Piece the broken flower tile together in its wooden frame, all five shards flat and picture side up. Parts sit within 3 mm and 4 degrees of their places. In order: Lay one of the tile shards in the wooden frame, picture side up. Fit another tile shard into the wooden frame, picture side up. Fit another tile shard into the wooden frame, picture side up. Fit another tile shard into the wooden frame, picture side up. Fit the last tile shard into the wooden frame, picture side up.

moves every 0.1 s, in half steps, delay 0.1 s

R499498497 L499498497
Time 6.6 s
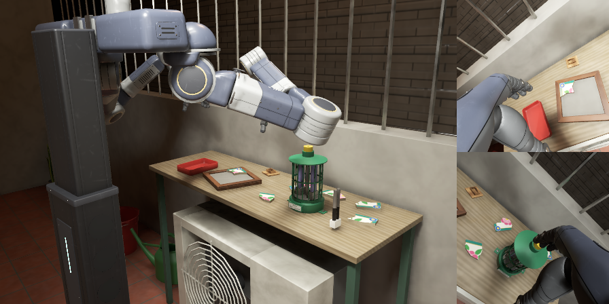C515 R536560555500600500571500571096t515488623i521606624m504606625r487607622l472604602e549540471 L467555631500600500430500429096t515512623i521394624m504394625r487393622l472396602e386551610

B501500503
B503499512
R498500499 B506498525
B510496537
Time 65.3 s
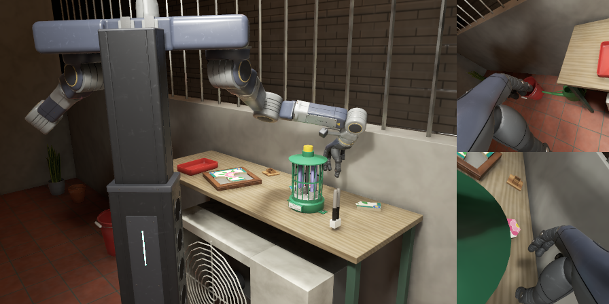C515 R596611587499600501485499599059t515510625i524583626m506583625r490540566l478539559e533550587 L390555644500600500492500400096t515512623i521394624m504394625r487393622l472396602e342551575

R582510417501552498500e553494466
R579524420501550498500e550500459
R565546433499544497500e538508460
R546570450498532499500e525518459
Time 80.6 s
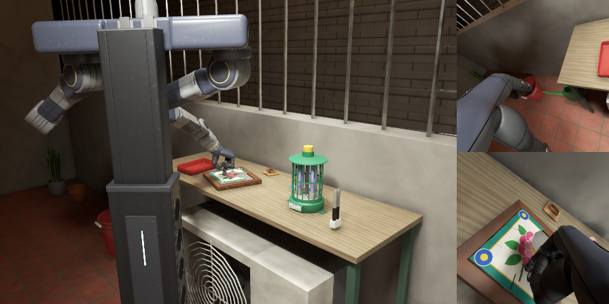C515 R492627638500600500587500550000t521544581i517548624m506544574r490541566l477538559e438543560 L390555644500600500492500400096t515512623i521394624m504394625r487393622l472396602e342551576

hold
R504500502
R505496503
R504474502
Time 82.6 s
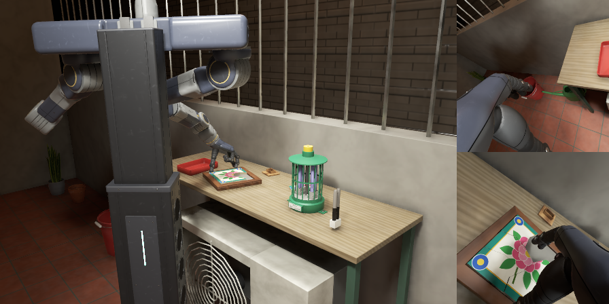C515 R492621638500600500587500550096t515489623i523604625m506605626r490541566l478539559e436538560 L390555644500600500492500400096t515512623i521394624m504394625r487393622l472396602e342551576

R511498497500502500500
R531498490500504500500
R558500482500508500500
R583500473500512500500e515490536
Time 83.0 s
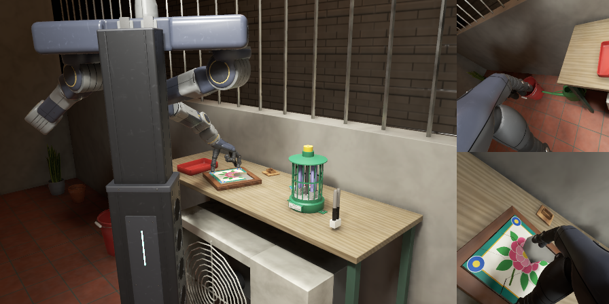C515 R496621637500600500588500548096t515488623i524605625m506606626r490541566l478539559e437538562 L390555644500600500492500400096t515512623i521394624m504394625r487393622l472396602e342551576

R603500468500512500500e521484548
R611498465500514500500e529486555
R611498465501516498500e538490560
R611500465501514498500e546492562
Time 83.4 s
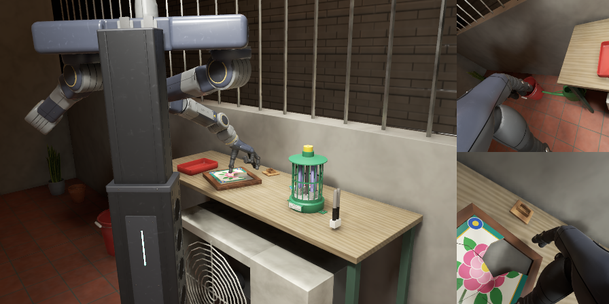C515 R515621631500600500592500540096t515488623i524605625m506606626r490541566l478539559e441535571 L390555644500600500492500400096t515512623i521394624m504394625r487393622l472396602e342551576

R612500463500514500500
R612498463500516500500
R612500463500516500500e568508556
R612502463501514498500e573514550
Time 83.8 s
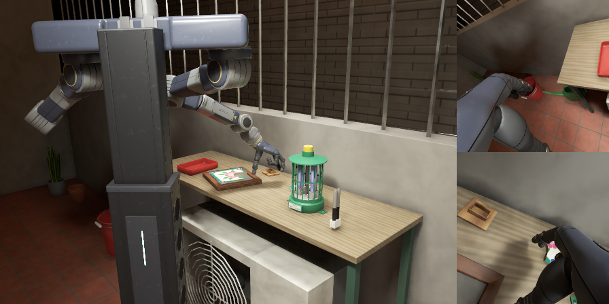C515 R540621624500600500596500529096t515488623i524605625m506606626r490541566l478539559e453534585 L390555644500600500492500400096t515512623i521394624m504394625r487393622l472396602e342551575

R608508466501514498500e574522541
R600520468500512500500e576528533
R578528475500510500500
R543528485501506498500
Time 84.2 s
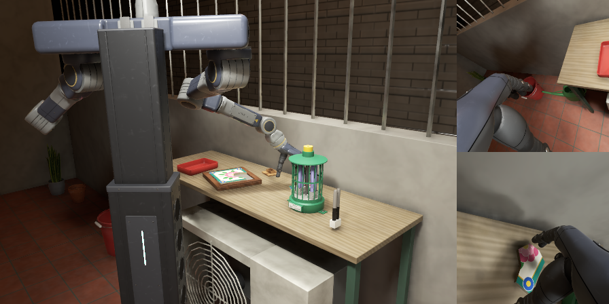C515 R563623616500600500598500519096t515488623i524605625m506606626r490541566l478539559e470538594 L390555644500600500492500400096t515512623i521394624m504394625r487393622l472396602e342551575

R514524492
R502512496
hold
hold
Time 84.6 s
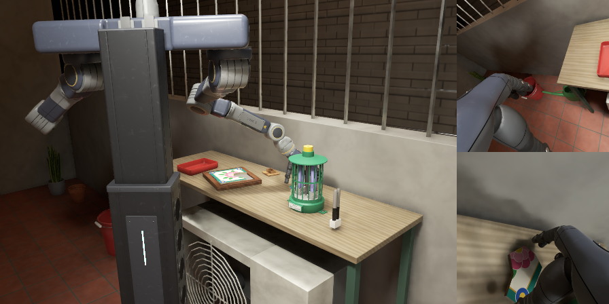C515 R569628615501600500599499516096t515488623i524605625m506606626r490541566l478539559e475543595 L390555644500600500492500400096t515512623i521394624m504394625r487393622l472396602e342551575

hold
hold
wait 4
R499506497
R498514499t500501501i500499500m500498500
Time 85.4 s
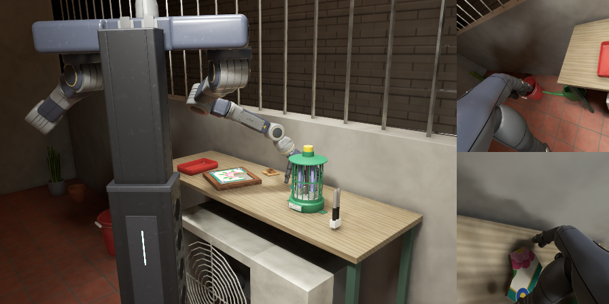C515 R569628615501600500599499516096t515488623i524605625m506606626r490541566l478539559e475543595 L390555644500600500492500400096t515512623i521394624m504394625r487393622l472396602e342551575

R500520500
R502522496t500503501i500498500m500497499
R502520496m500498500
R501514498
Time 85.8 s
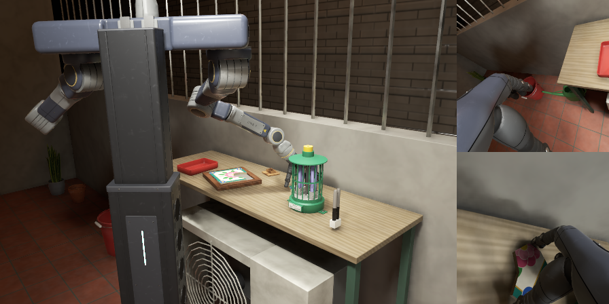C515 R569633615501600500599499516096t515491624i523599626m506603625r490541566l478539559e476546594 L390555644500600500492500400096t515512623i521394624m504394625r487393622l472396602e342551575

R499508497i501504499
hold
R499500497501500503500i501505498
Rt500506501i500499500m500496500
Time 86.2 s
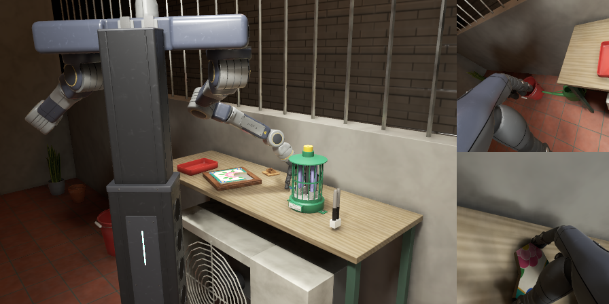C515 R569634615501600500599499516096t515491624i524602625m506604625r490541566l478539559e476546593 L390555644500600500492500400096t515512623i521394624m504394625r487393622l472396602e342551575

Rt500507501i500497500m500495500
R502500496500500500500
Rt500501500i500505499m500495500
Rm500495500
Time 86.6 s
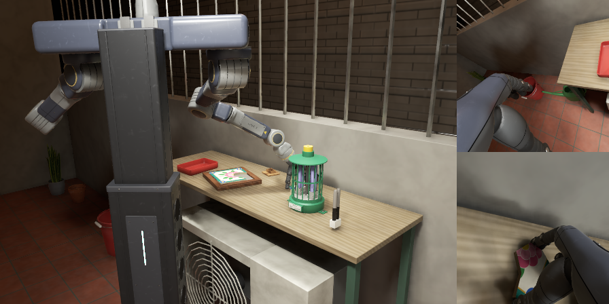C515 R569634615501600500599499516091t515494624i524599626m506600625r490541566l478539559e477546593 L390555644500600500492500400096t515512623i521394624m504394625r487393622l472396602e342551575

R501500498m500495500
Rt500505501i500501499m500498500l501500500
Rt500511502i500498501m500496501r500500498l501500499
Rt500517502i500495501m500493500r500500497l501500497
Rt500517502m500492501
Ri500495501m500491500r500500497
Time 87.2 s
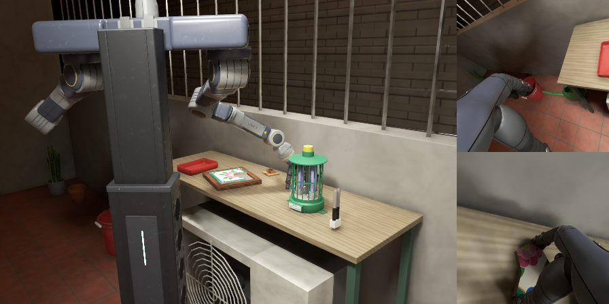C515 R569634615501600500599499516089t515496625i524600626m506599625r490541565l479539558e477546593 L390555644500600500492500400096t515512623i521394624m504394625r487393622l472396602e342551575

R501496498m500490500r500500497l501501498
R501488498l501501498
R501470498r500500497l501501498e495478509
R501454498l500500498
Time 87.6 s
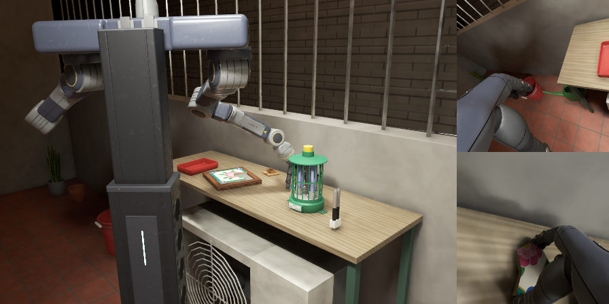C515 R569633615500600500599500516088t515496625i524600626m506599625r490540561l479540555e476546594 L390555644500600500492500400096t515512623i521394624m504394625r487393622l472396602e342551575

R500450496r500501497l500500498
R502456496
R502476496r500501497l500501498
R501492498
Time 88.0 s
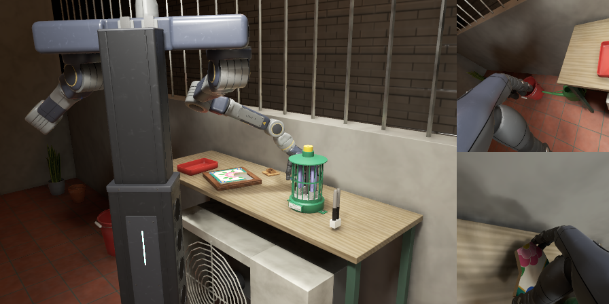C515 R569624615500600500599499516088t515496625i524600626m506599625r490541558l479540553e474540595 L390555644500600500492500400096t515512623i521394624m504394625r487393622l472396602e342551575

hold
Rt499515501r500501499l500501499
hold
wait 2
R500500496
